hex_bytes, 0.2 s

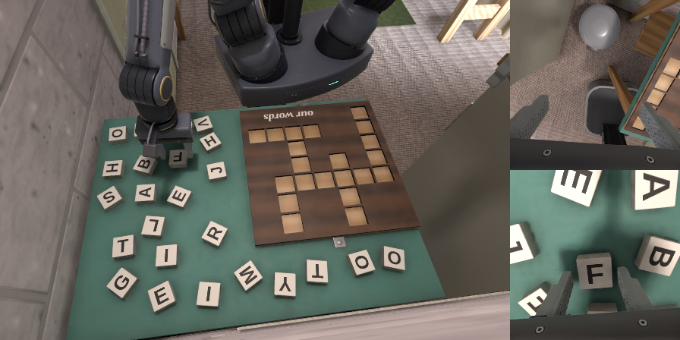R -183 580 365, 0 100 0, -100 0 -7, 53. L 511 371 424, 0 100 0, -92 0 -38, 110. Base. Camera 615, 1 88 48, 100 -1 0

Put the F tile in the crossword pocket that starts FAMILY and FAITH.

80280086D80080080083A800800800800800800000800800800
